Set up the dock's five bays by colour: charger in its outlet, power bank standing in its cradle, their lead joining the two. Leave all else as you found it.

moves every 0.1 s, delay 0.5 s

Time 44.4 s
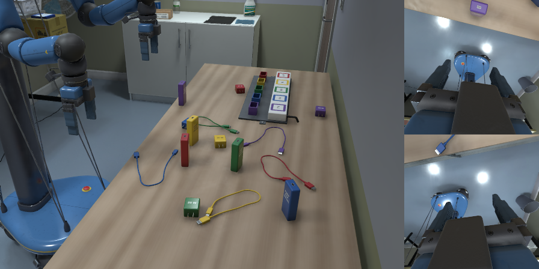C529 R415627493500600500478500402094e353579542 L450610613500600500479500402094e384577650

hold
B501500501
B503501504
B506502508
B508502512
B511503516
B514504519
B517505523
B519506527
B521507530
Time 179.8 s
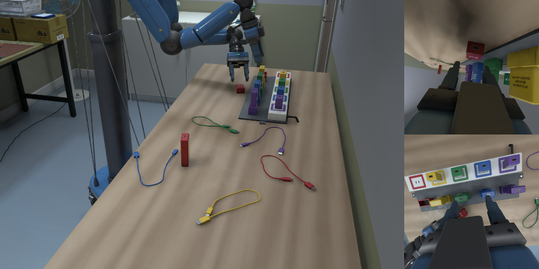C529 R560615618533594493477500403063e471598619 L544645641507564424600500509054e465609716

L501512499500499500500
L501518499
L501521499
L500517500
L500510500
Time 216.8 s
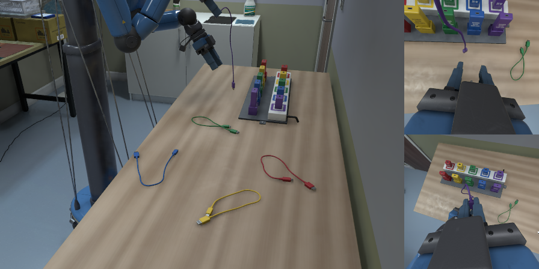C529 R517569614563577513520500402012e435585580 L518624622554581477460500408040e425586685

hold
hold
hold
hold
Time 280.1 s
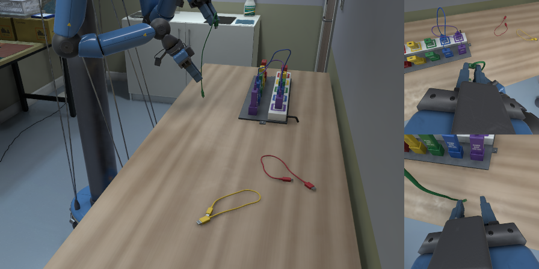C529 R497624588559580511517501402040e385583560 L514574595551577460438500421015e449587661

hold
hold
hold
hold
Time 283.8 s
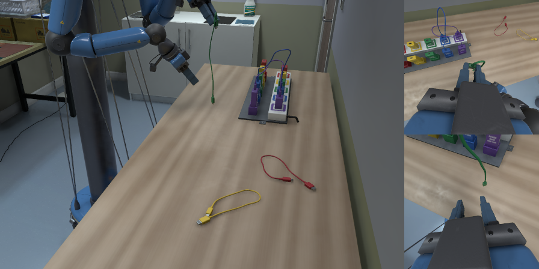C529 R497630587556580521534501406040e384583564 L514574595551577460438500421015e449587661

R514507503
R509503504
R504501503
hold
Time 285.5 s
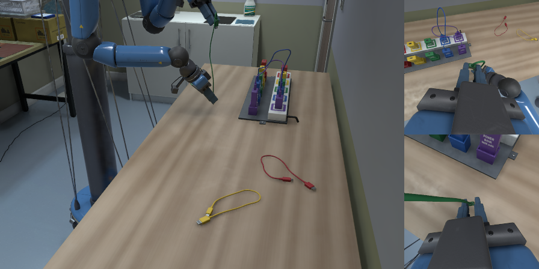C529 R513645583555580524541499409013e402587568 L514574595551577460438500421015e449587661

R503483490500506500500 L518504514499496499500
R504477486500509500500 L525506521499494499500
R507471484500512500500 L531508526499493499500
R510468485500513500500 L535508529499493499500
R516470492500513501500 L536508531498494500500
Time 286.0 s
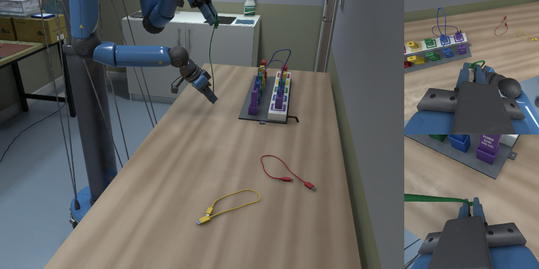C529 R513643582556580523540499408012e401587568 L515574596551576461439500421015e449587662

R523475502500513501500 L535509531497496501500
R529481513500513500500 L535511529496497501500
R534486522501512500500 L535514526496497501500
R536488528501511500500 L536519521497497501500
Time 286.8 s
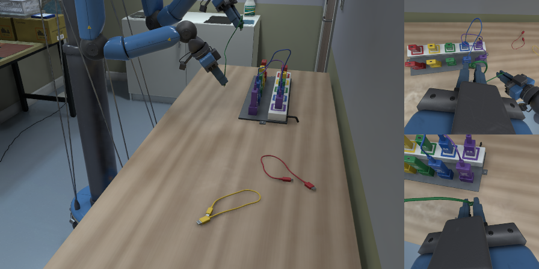C529 R527622578560580503506499400012e416588569 L543582619556574463451494413015e453587667

R531493514500509500500 L533534499502493498500
R523495509500506500500 L531536498502493498500
R513496505500504500500 L529537497502493498500
R505498502 L525538497502494497500
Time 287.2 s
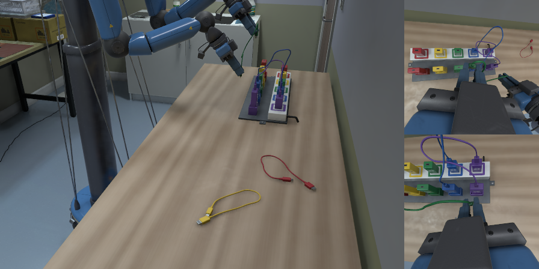C529 R541618590559580494491500400012e430587573 L557591625557574465456492410015e457586667

R501499500 L522538496502494497500
L518536495502495497500
L513532496502496497500
L508523497501497498500
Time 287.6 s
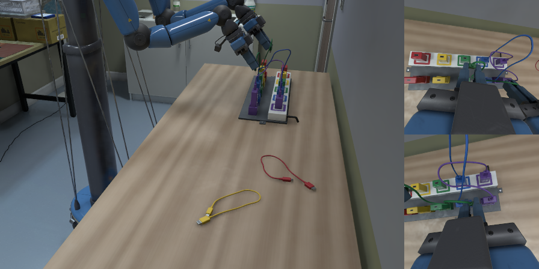C529 R555616597558580487478500402012e446582579 L572607625562574473465494406015e463585666

L504515497501498499500
L501507498
hold
hold
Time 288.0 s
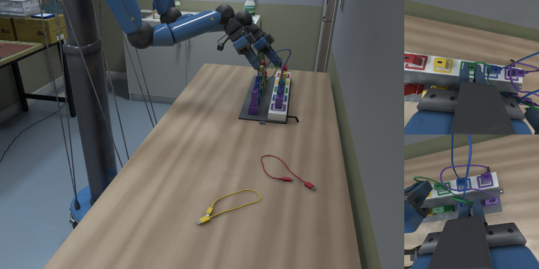C529 R556615597558580486477500403012e447581580 L584625624567572481474499403015e469582662

hold
hold
L500501500500501501500
L500502500500501503500
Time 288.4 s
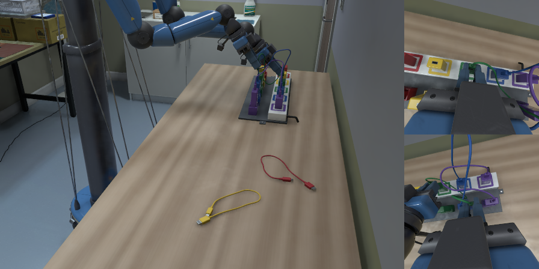C529 R556615597558580486477500403012e447581580 L585631624569571484477500403015e470582661

L499503500500501503500
L499504500
L499504500
L500504500
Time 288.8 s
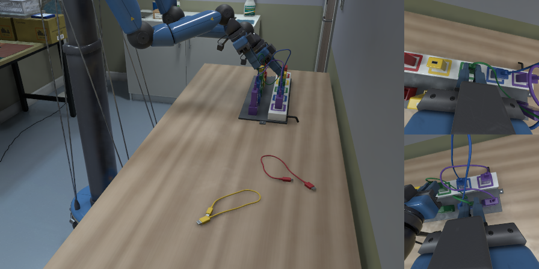C529 R556615597558580486477500403012e447581580 L585631623569571483476500403015e470582661

L500505500
L500506500
L499506500500500501500
L499506500
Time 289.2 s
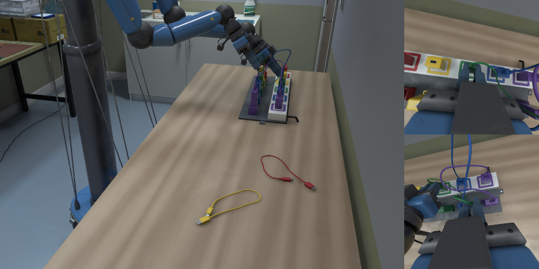C529 R556615597558580486477500403012e447581580 L585633624566573483475499403015e472581661

hold
hold
hold
L500507500
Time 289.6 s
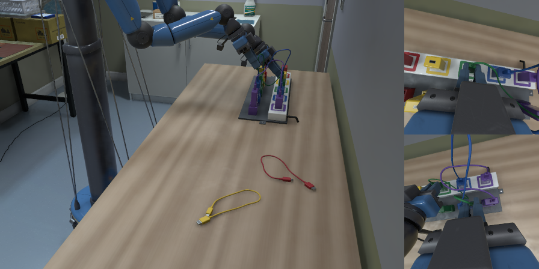C529 R556615597558580486477500403012e447581580 L585634623567572482475499403015e472581661

L500509500500500502500
L500511500501500503500
L500515500501500504500
L500517500
L500515500501500504500
L500516500
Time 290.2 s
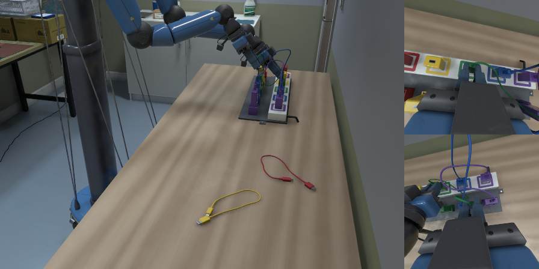C529 R556615597558580486477500403012e447581580 L585634623567572482475499403015e472581661

hold
hold
L500511500500500503500
L499507500500500502500
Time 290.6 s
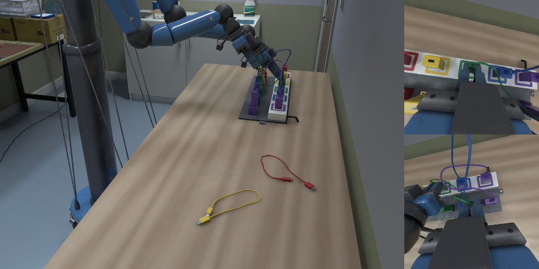C529 R555615597558580486477500403012e447581580 L585635623566573483475499403015e473581661

L499502500500500501500
L499498500500500500500
L499497500
hold
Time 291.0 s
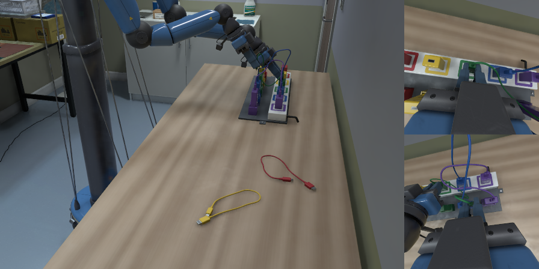C529 R555615597558580486477500403012e447581580 L585635623566573483476499403015e473581661

hold
L499498500500500499518
hold
hold
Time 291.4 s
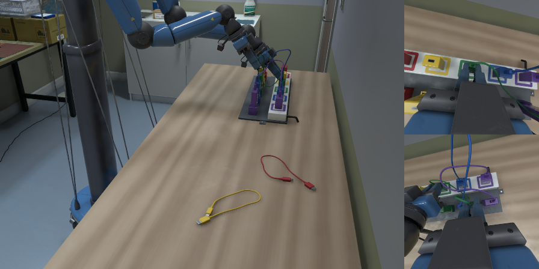C529 R556616597558580486477500403012e447581580 L585635623566573483476499403015e472581661

hold
L499501500
hold
hold
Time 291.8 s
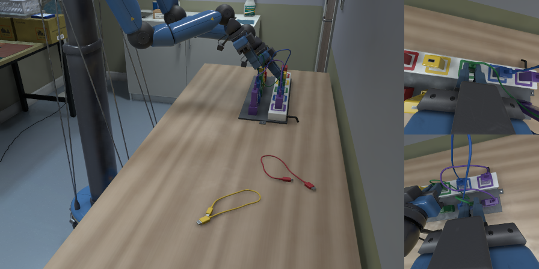C529 R556615597558580486477500403012e447581580 L585635624566573483476499403015e472581661

L497497501
L493493502
L488487503
R498500501 L483481505
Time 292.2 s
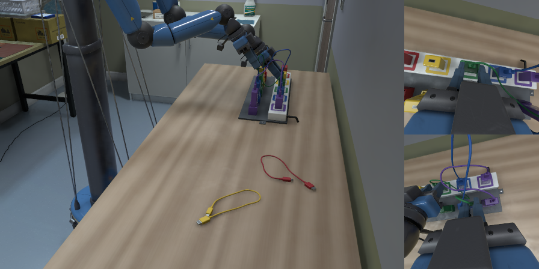C529 R556615597558580486477500403012e447581580 L585635623566573483476499403033e472581661

R495501502 L479477507
R491502506 L477475510
R487505514500501501500 L479475518499501500500
R487507523 L482477526
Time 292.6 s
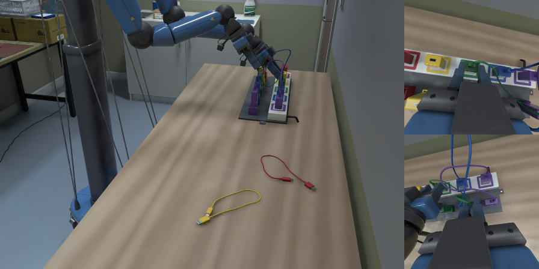C529 R556615597558580486477500403012e447581580 L583633624566573483476499403033e469583662

R494509533 L485481536
R502510539 L488483543
R513510540 L490485547
R522511538 L491487547
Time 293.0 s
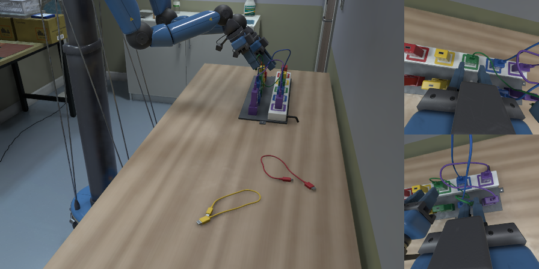C529 R553616599558580486476500403012e445582580 L574622628566573482475499403033e459586666

R524511533 L492489543
R522511526501499499500 L494490536501499500500
R516508517 L496493525
R509505508500499499500 L497495515
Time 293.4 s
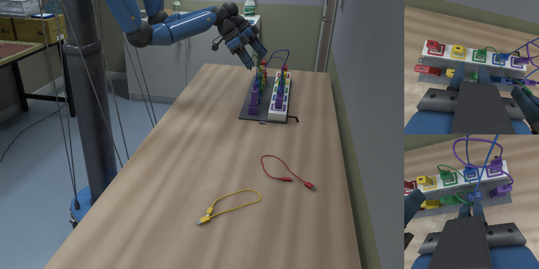C529 R552621614557581485476500403012e449579587 L567614644566573481475498403033e451587671

R504503503 L498498507
L499499502
hold
hold
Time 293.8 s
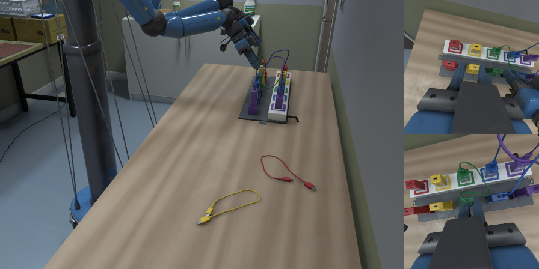C529 R562626627558581486476500403012e460571596 L564609662566573482475499403033e448588673

hold
hold
R500500500
R501501499501501501500
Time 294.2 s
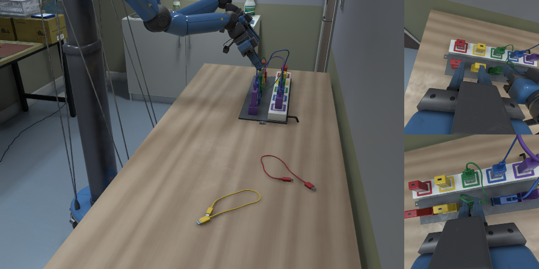C529 R564627629558580486477500403012e461570596 L563608665566573482475499403033e448588673

R502502499
R502503500501501501500
R501504500501501501500
R500505500
R499505499
R499506499
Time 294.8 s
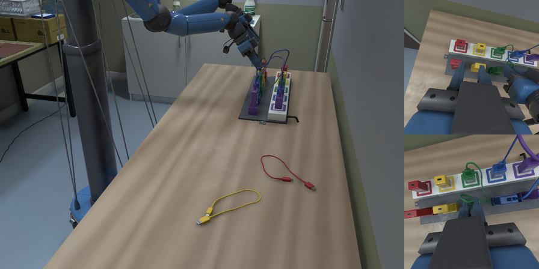C529 R564627628557581486476500403012e462569597 L563608665566573483475499403033e448588673

R499507499
R499508499
hold
R499507499500500501500
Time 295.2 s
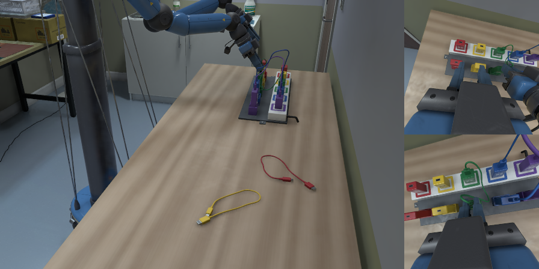C529 R565629629557581486475501403012e463569597 L563608665566573483475499403033e448588673

hold
hold
R500509499
R500511499500500502500
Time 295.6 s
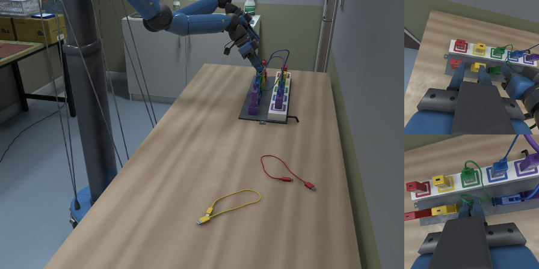C529 R564629629557581486475502403012e463568597 L563608665566573483475499403033e448588673

R500514499500500503500
R500517499
R500516499501500503500
R500517499
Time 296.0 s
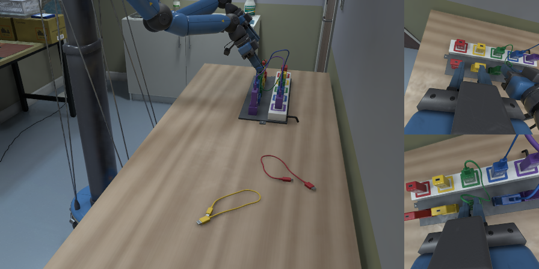C529 R564630629558581486475502403012e463568597 L563608665566573483475499403033e448588673

hold
hold
R500513499500500502500
R499509499500500502518
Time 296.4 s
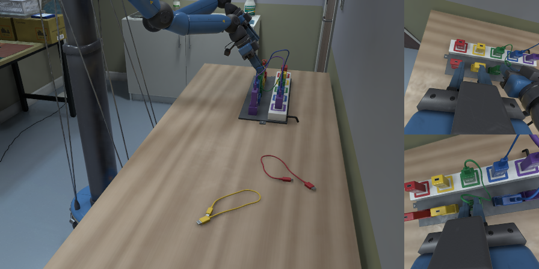C529 R565630629557581486475501403012e464567598 L562608665566573483475499403033e448588673

R499504499500500501500
R499501499
R500496500
hold
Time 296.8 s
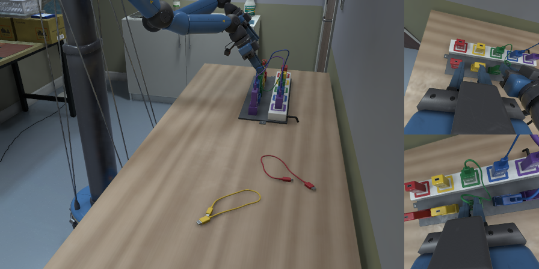C529 R565630629557581486475501403012e464567598 L562608665566573483475499403033e448588673

hold
hold
hold
hold
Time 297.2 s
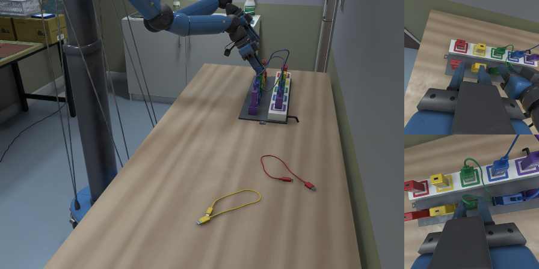C529 R565631629556581486475501403030e463568597 L564608665566573483475499403033e448588674

R498498501
R493493501
R487488501500499500500
R482485500499499501503
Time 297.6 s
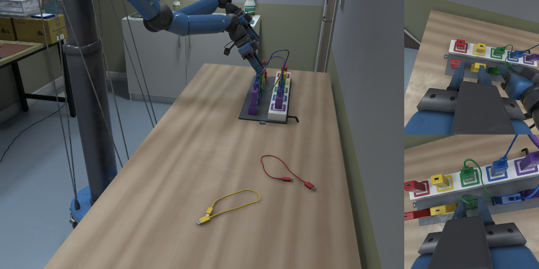C529 R564630629556581486475501403030e463568597 L563608665566573483475499403033e448588673

R478485495496497503500
R477487487494495506500
R478494475492493509500
R479501465490492510500
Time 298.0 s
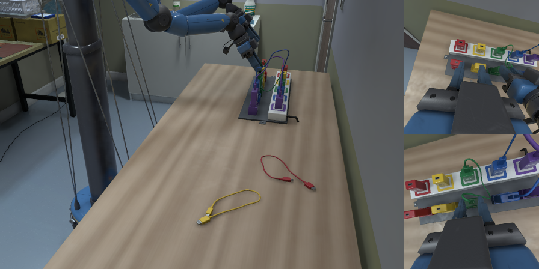C529 R561627629556582487475501403030e460571596 L563608665566573483475499403033e448588673

R479506457489492511500
R479508452489492511500
R480509451490492510500
R481509451490492510500
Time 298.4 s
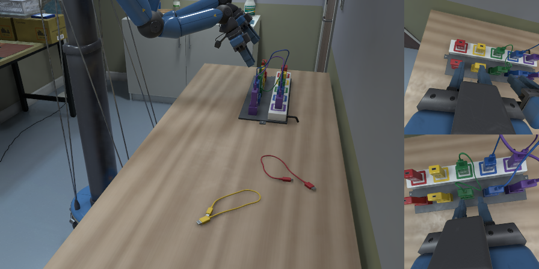C529 R551622623550585484483491402033e453576592 L563608665566573482475499403033e448588673

R481510450490492510500
R482510450490493510500
R482510450490493510500
R482510451491493510500
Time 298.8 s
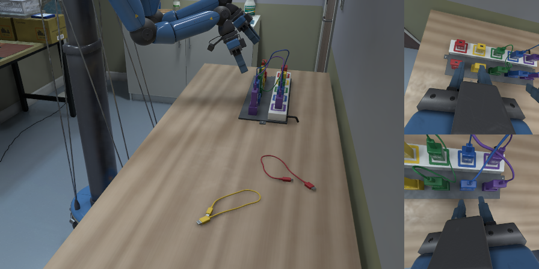C529 R542625603539589476498474403033e447581584 L563608665566573483475499403033e448588673

R482510450491493509500
R483510450491493509500
R483510450491493509500
R483509451491493509500
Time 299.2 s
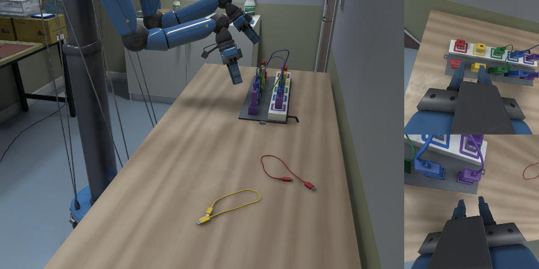C529 R534630581529590466515461409033e441584577 L563608665566573483475499403033e448588673

R482509451491493509500
R482509451490493510500
R482509451491492510500
R482509450491492509500
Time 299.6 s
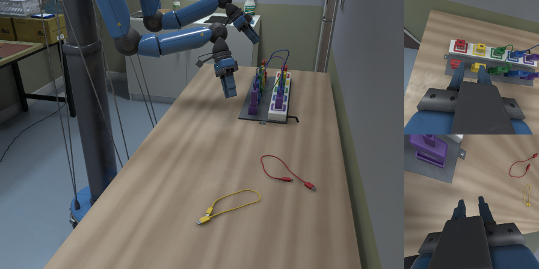C529 R528634561522588459529454416033e437585573 L563608665566573483475499403033e448588673

R482508450491493509500
R483508452491493509500
R485507457492494508500
R487506463493494507500
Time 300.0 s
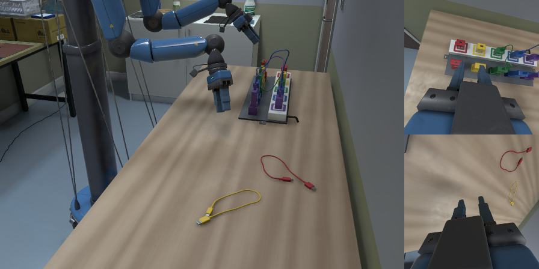C529 R519639536513584448547448429033e431587568 L563608665566573483475499403033e448588673

R491504474495496505500
R495502484497498503500
R498500493498499501500
hold
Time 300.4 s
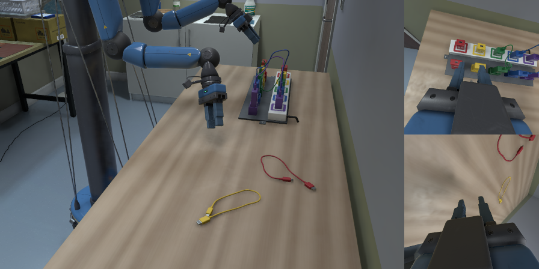C529 R511642515508578439561447441033e428587566 L563608665566573483475499403033e448588673

hold
hold
B501499500
B505492500
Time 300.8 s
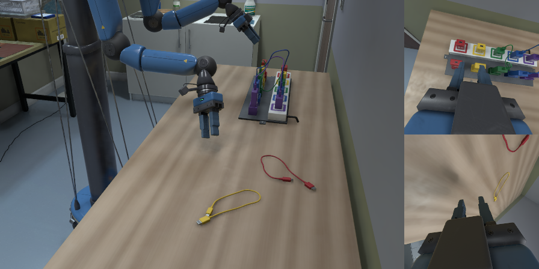C529 R509644507507576435567448447033e428587565 L563608665566573483475499403033e448588673

B512479500
B520467500
B526459500
B527457499
B524462499
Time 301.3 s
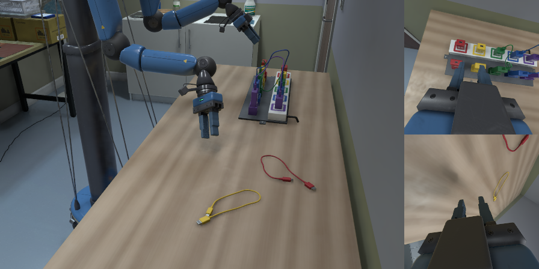C529 R509643507507575435567448447033e428587565 L563608665566573483475499403033e448588673

B517473500
B508488501
R497493508
hold
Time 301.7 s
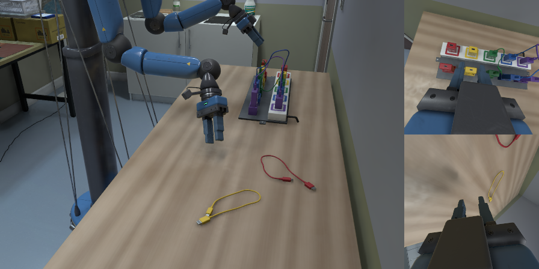C529 R514643490507575434566447447033e434587545 L569608648566573482475499403033e454588654

hold
hold
hold
hold
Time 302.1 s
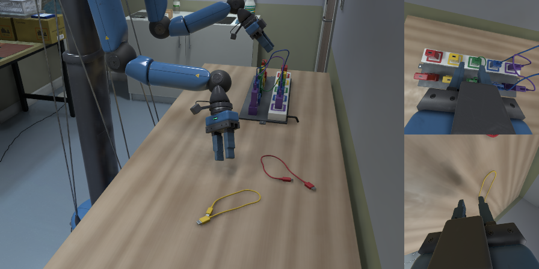C529 R519645476507576435567448446033e438587536 L574608634566573483475500403033e457588645

hold
hold
hold
R498499497500499502500
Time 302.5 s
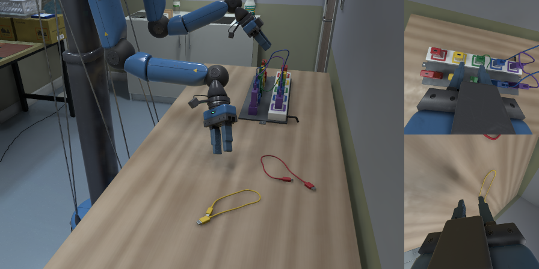C529 R518643480507575434566447447033e437587537 L572608639566573482475499403033e457588646

R497501488500499504500
R496503477500498507500
R494504469500496511500
R492503463500495514500
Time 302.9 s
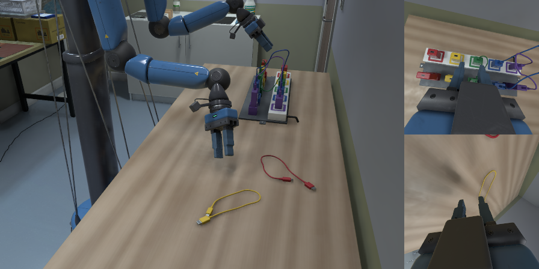C529 R518644478507575435567448447033e437587537 L573608637566573483475499403033e457588645

R490503459500495516500
R489503458500494516500
R489503458500494516500
R489504459500494516500
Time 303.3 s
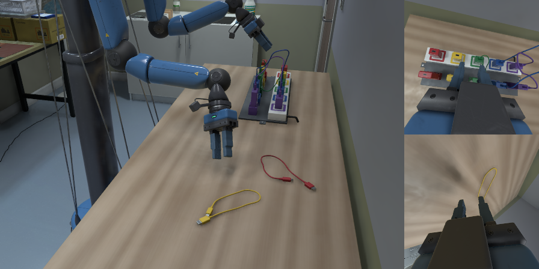C529 R517644472503576435572453449033e441586534 L573608637566573483475499403033e457588646

R491505462501494515500
R492507468501495514500
R493507475500495512500
R495506485500496508500
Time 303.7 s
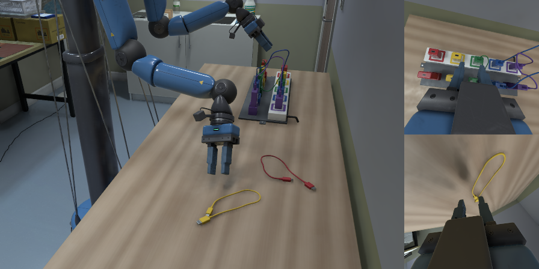C529 R512646453490575435585473456033e450583526 L573608637566573482475499403033e457588646

R498504493500498505500
R499502497500499502500
hold
hold
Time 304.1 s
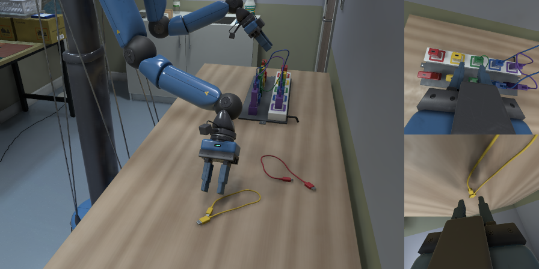C529 R509648439480573434592491462033e457579519 L573608637566573483475499403033e457588646

hold
hold
R500501500500500500490
R500502500
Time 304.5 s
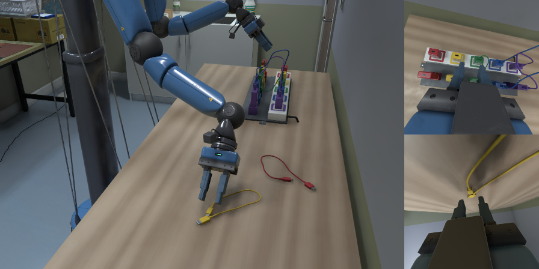C529 R508651434476571433594500466033e462576514 L573608637566573483475499403033e457588646

R500504501
R500506501
R500509501
R500511500
R500509500
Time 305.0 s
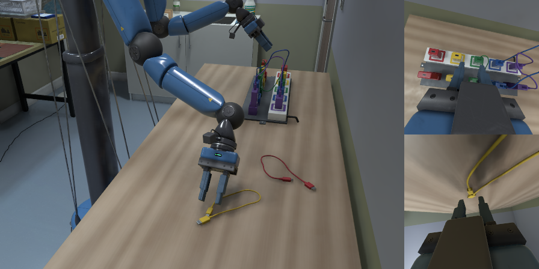C529 R507651434476571433594500466033e462576514 L573608637566573483475499403033e457588646

R500506500
hold
hold
R500500501500500500477
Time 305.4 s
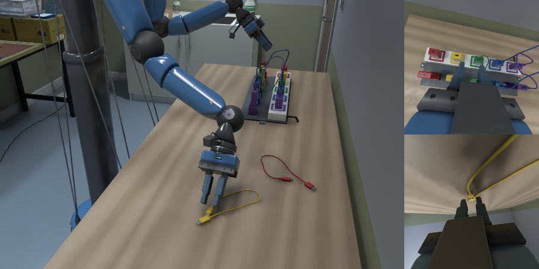C529 R507654434476571433594500466023e463574513 L573608637566573483475499403033e457588646

hold
R500500500
hold
hold
